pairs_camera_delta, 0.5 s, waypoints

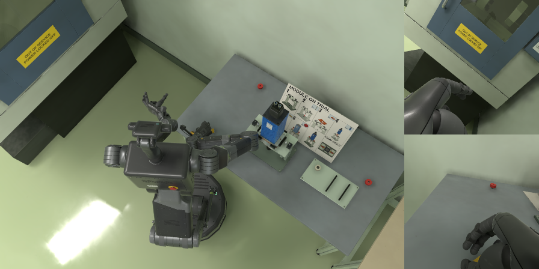R -4 -44 2138, -11 -9 99, 76 -65 3, 12, tips 15 34 124, 24 60 125, 7 60 125, -10 40 65, -21 39 59. L -256 -220 2011, 10 -81 58, 99 4 -12, 96, tips 15 12 123, 23 -106 124, 6 -107 125, -10 -40 66, -22 -39 59. Base. Camera 2026, -10 -37 -92

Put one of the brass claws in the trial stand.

R: position x=+0 y=+0 z=+0 grip=+1 thumb thumb_x=+0 thumb_y=-1 thumb_z=+0 index index_x=+0 index_y=+0 index_z=+0 middle middle_x=+0 middle_y=+0 middle_z=+0 ring ring_x=+0 ring_y=+0 ring_z=+0 little little_x=+0 little_y=+0 little_z=+0 | L: position x=+0 y=-1 z=+1 thumb thumb_x=+0 thumb_y=+0 thumb_z=+0 index index_x=+0 index_y=+0 index_z=+0 middle middle_x=+0 middle_y=+0 middle_z=+0 ring ring_x=+0 ring_y=+0 ring_z=+0 little little_x=+0 little_y=+0 little_z=+0 | base forward=+0 left=+1 turn_left=+0.0
